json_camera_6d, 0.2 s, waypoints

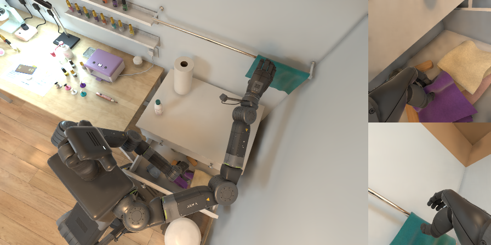R 316 -227 818, 39 -63 68, 19 -66 -72, 48, tips 15 15 124, 21 79 125, 4 78 125, -12 79 121, -28 81 109. L -2 342 1326, -5 57 82, -56 66 -49, 7, tips 14 -38 124, 21 -59 126, 4 -59 125, -13 -54 122, -27 -55 109. Base. Camera 1397, 5 -41 -91
{"right": {"position": [0.316, -0.227, 0.818], "rotation": [-0.902, -0.409, 0.135, 0.192, -0.662, -0.724], "gripper": 0.048, "thumb": [0.015, 0.015, 0.124], "index": [0.021, 0.079, 0.125], "middle": [0.004, 0.078, 0.125], "ring": [-0.012, 0.079, 0.121], "little": [-0.028, 0.081, 0.109]}, "left": {"position": [-0.002, 0.342, 1.326], "rotation": [0.826, 0.482, -0.292, -0.562, 0.663, -0.495], "gripper": 0.007, "thumb": [0.014, -0.038, 0.124], "index": [0.021, -0.059, 0.126], "middle": [0.004, -0.059, 0.125], "ring": [-0.013, -0.054, 0.122], "little": [-0.027, -0.055, 0.109]}, "base": [0.000, 0.000, 0.000]}

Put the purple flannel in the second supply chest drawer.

{"right": {"position": [0.316, -0.227, 0.818], "rotation": [-0.902, -0.409, 0.135, 0.192, -0.662, -0.724], "gripper": 0.048, "thumb": [0.015, 0.015, 0.124], "index": [0.021, 0.078, 0.125], "middle": [0.004, 0.079, 0.125], "ring": [-0.012, 0.079, 0.121], "little": [-0.028, 0.081, 0.109]}, "left": {"position": [0.000, 0.340, 1.333], "rotation": [0.824, 0.485, -0.291, -0.565, 0.676, -0.472], "gripper": 0.000, "thumb": [0.017, -0.052, 0.118], "index": [0.020, -0.049, 0.122], "middle": [0.005, -0.054, 0.123], "ring": [-0.013, -0.053, 0.121], "little": [-0.027, -0.055, 0.109]}, "base": [0.000, 0.000, 0.000]}
